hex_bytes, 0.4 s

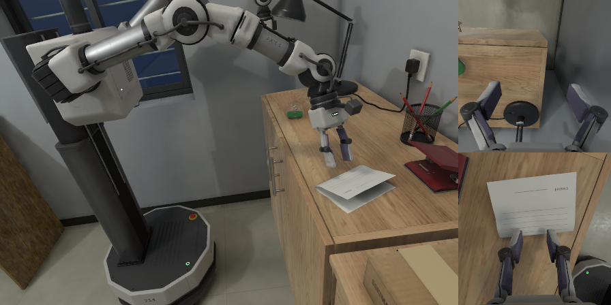R 214 384 542, 16 91 -38, -92 0 -38, 38. L 129 246 1198, 0 100 0, -4 0 100, 96. Camera 1302, -8 51 85, 99 16 0

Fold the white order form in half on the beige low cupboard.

7EB82B9E784780A75135B7FD7FB800800800800000
